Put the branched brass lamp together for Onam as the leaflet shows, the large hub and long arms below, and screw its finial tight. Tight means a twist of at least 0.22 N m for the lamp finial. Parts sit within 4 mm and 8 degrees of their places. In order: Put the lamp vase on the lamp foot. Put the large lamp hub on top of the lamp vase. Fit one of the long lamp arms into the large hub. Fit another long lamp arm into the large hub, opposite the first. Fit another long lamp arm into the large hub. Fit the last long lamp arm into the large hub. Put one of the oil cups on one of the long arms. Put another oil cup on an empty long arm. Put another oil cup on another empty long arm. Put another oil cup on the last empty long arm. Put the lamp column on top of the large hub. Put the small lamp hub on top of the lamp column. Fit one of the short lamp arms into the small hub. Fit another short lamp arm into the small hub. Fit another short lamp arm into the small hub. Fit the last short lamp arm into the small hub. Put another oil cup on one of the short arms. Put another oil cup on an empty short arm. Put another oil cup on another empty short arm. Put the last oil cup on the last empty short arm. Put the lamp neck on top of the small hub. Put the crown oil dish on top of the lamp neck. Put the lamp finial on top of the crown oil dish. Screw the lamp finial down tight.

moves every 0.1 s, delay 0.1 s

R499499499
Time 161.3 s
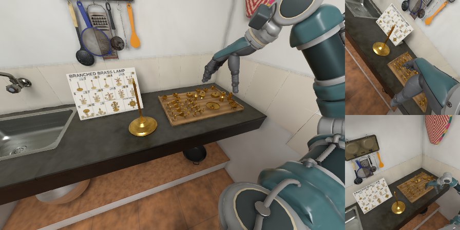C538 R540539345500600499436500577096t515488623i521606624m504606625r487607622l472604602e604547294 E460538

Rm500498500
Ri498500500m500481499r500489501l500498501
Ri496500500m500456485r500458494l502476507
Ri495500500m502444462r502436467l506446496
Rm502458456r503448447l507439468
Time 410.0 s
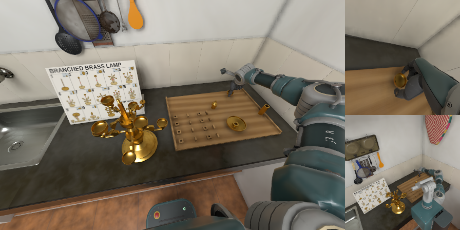C550 R598624403500600500550500587032t515514624i515578626m506544574r490540566l479539559e597552301 E490550

Rt500504500i500495500
Rt500504500i500494500
R499499498t500504500i500494500
Rt500504500i500499500
Rt500505499i500493498
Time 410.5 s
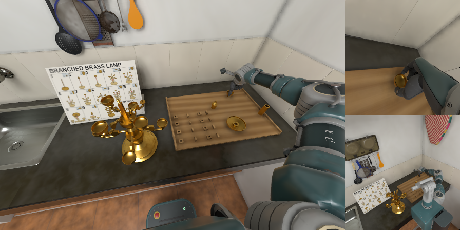C550 R598624404500600500550500587025t515518625i515573626m506544574r490540566l479539559e597552302 E490550

Rt500512498i501487497m500500497r500500497l500500498
Rt501517496i502481495
Ri502483496m500500497l501500497
Rt501518497i502482496m500500497r500500497l501501497
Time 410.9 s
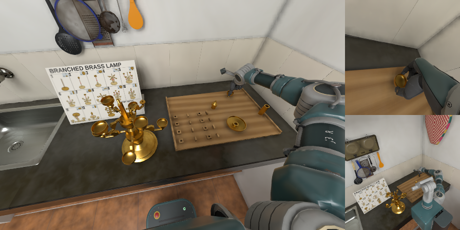C550 R598624404500600500550500587023t515519624i515571625m506544571r490540563l479539557e597552302 E490550

Rm500500497
R498495498m500500497r500500497l500500498
R497488497m500500497r500500497l500500498
R486481491500499500500
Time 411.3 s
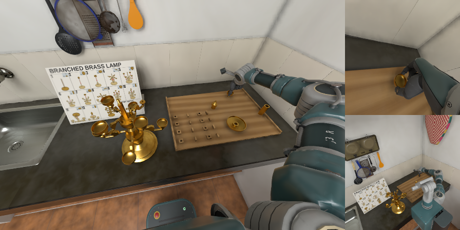C550 R597623403500600500550500587023t515519625i515571625m506544567r491540560l479539554e597551301 E490550

R470475481500498500500m500500497r500501497l500501498
R454473472500496500500e511484488
R446471468499494501500m500500497r499501498l500501498
R442471466499493501500
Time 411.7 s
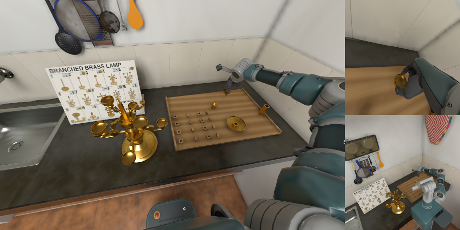C550 R585614396500600500546500589023t515519625i515571626m506544565r491541557l479540552e601547297 E490550

R441472466499493501500
R441472466499493501500m500501499r500502499l500501499e501487496
R441472466499493500500
R441471466499492500500
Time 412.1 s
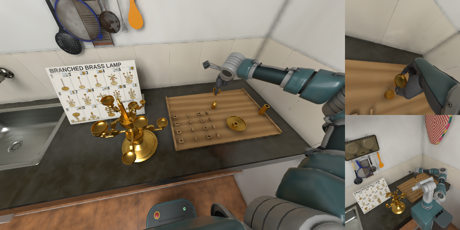C550 R558601381498600500537501593024t515519625i515571625m506545563r490542556l478542551e603540294 E490550

R441472466499492501500
R441472466499492501500e488484509
R441472466499492501500
R440472465499492501500
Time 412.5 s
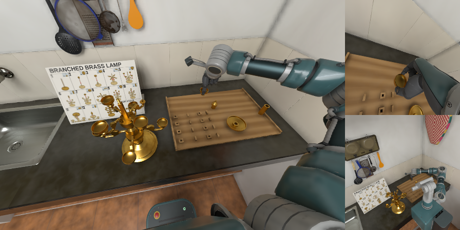C550 R535590368498600499526502597024t515519625i515571625m506545562r490543556l478542551e598535297 E490550

R441472465499492501500
R441472466499492501500e473479516
R442472466499492500500e469476516
R442472466499493500500e466474515
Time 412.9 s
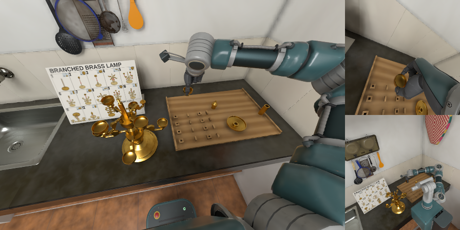C550 R514580357497600498517503599024t515519625i515571625m506545563r490543556l478542551e591529302 E490550

R442472466499493501500e463476514
R444473467499493501500e461477512
R446475469499493501500e460478510
R451477471499495500500e461479507
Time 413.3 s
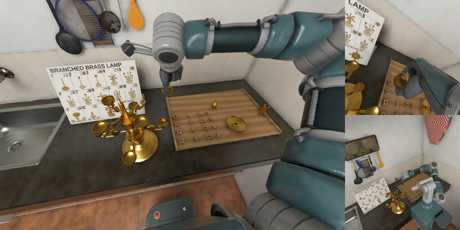C550 R489568342496600497506504600024t515519625i515571625m506545562r490543556l478542551e572516309 E490550

R456480474499496500500
R463484478500496501500
R471488482500497501500
R481495488
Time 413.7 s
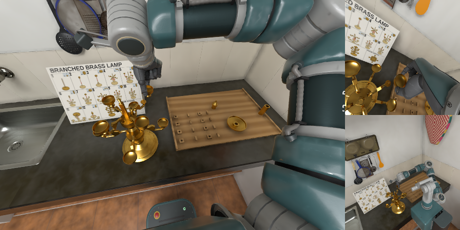C550 R475562334496600496501504600024t515519625i515571625m506545562r490543556l478542551e562511310 E490550

R490504493
R496508497
R499506499
hold
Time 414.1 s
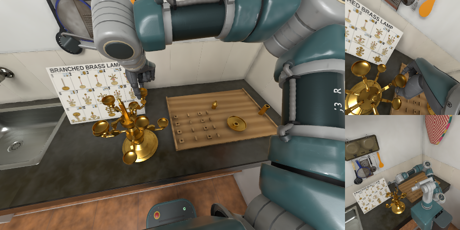C550 R471563332496600496500504600024t515519625i515571625m506545562r490543556l478542551e557511311 E490550

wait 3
R499500499
hold
R499501499
hold
hold
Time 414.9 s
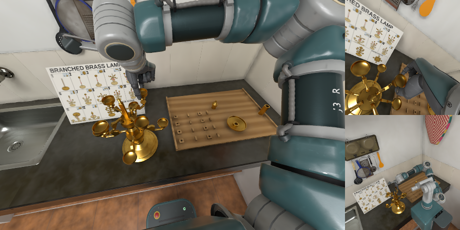C550 R471564332496600496500504600024t515519625i515571625m506545562r490543556l478542551e557511311 E490550

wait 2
R499501499
R499503499
R499505498
R499506498
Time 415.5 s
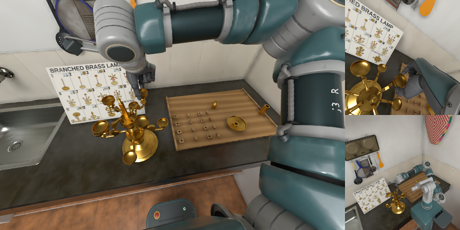C550 R471565332496600496500504600024t515519625i515571625m506545562r490543556l478542551e557511312 E490550

R499506498
R499506498
R499505498
R499504498
